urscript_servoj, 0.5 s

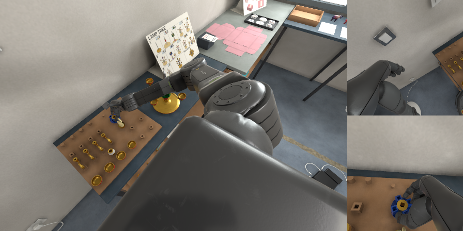R joints 50 45 -85 83 17 -33 107, 546 -215 39, 18 43 -88, 93 -38 0, 23, tips 15 20 124, 16 73 126, 6 43 74, -10 40 66, -22 39 60. L joints 101 44 -57 94 83 -115 46, 445 243 541, -26 0 -97, -97 0 26, 96, tips 15 12 123, 21 -106 124, 4 -106 125, -13 -107 122, -28 -104 102. Torso joints 381. Base. Head -55 57. Camera 33 -57 700, 31 -45 -84, -82 -58 0
servoj([0.8694, 0.7871, -1.4758, 1.4469, 0.2951, -0.5683, 1.8697]) # right
rq_move(194) # right
set_thumb([0.015, 0.020, 0.124]) # right
set_index([0.016, 0.073, 0.126]) # right
set_middle([0.006, 0.043, 0.074]) # right
set_ring([-0.010, 0.040, 0.066]) # right
set_little([-0.022, 0.039, 0.060]) # right
servoj([1.7712, 0.7738, -1.0028, 1.6347, 1.4564, -2.0125, 0.7980]) # left
rq_move(0) # left
set_thumb([0.015, 0.012, 0.123]) # left
set_index([0.021, -0.106, 0.124]) # left
set_middle([0.004, -0.106, 0.125]) # left
set_ring([-0.013, -0.107, 0.122]) # left
set_little([-0.028, -0.104, 0.102]) # left
set_torso([0.381])
set_base([0.000, 0.000, 0.0000])
set_head([-0.9579, 0.9944])

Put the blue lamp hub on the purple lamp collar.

servoj([0.8488, 0.7699, -1.4661, 1.4182, 0.2709, -0.5538, 1.8788]) # right
rq_move(229) # right
set_thumb([0.015, 0.030, 0.124]) # right
set_index([0.016, 0.064, 0.125]) # right
set_middle([0.006, 0.044, 0.074]) # right
set_little([-0.021, 0.040, 0.060]) # right
set_base([0.000, 0.000, -0.0005])
